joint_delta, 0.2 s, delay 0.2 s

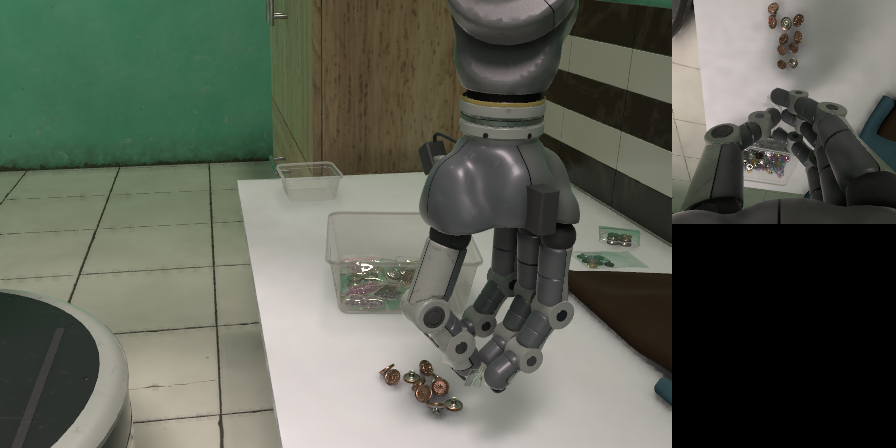R joints 28 51 7 91 -20 45 -40, 611 -235 395, 0 0 -100, 98 19 0, 0, tips 0 -16 174, 30 -8 173, 0 6 178, -30 -6 173. Torso joints 356. Camera 403 -731 691, 16 93 -34, 99 -17 0

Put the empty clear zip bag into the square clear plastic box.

R468461494528511513548500t500515493i500500499m500486495r500500500
